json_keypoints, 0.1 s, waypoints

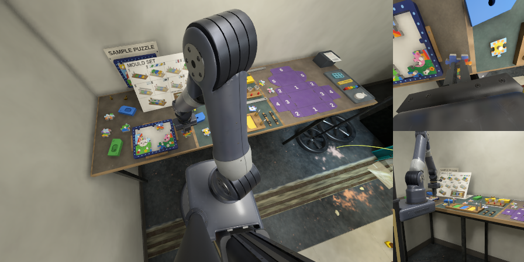R 373 148 79, 0 -1 -100, 20 -98 1, 10. Base. Camera 24 145 732, 46 -7 -88, -15 -99 0
{"arm": {"points": [373.5, 149.4, 198.9, 370.1, 163.1, 78.7, 376.3, 133.4, 79.0]}, "base": [0.0, 0.0, 0.000]}

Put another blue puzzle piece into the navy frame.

{"arm": {"points": [388.3, 177.6, 198.9, 388.5, 189.7, 78.7, 386.3, 163.2, 79.0]}}
